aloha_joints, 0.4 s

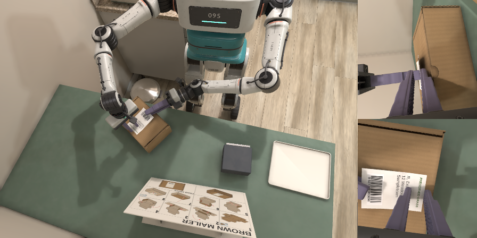R joints 89 41 -89 69 89 -90 -28, 570 -305 91, 0 0 -100, 83 -55 0, 25. L joints 73 4 -110 90 -27 -37 24, 492 -247 98, 55 -81 -19, -17 11 -98, 13. Torso joints 391. Base. Camera 863 88 1023, -36 -18 -91, -21 97 -11
[1.273, 0.063, -1.925, 1.573, -0.478, -0.645, 0.423, 0.10, 1.553, 0.713, -1.561, 1.204, 1.558, -1.566, -0.493, 0.19, 0.391, 0.000, 0.000, 0.000]

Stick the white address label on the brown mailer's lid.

[1.274, 0.096, -1.934, 1.644, -0.470, -0.681, 0.404, 0.10, 1.545, 0.712, -1.565, 1.205, 1.555, -1.555, -0.491, 0.19, 0.390, 0.000, 0.000, 0.000]
